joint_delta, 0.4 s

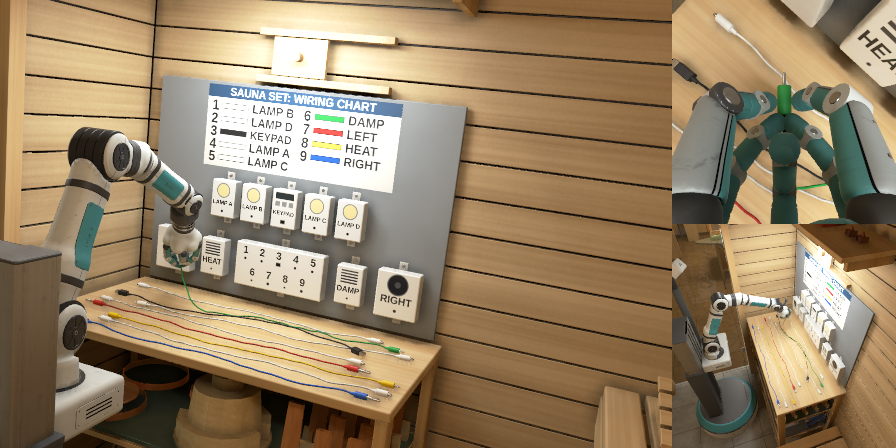R joints -7 17 98 26 37 92, 696 141 120, 46 32 -83, -10 -91 -40, 18, tips 0 -24 147, 24 -8 147, 5 4 145, 13 -17 93, -5 -3 145. Torso joints 588. Base. Camera -893 -927 609, 92 35 -17, 37 -92 11

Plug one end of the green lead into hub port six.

R516450578419402691499t500499501i500500500m492493494r500500500l510506493 B500500500
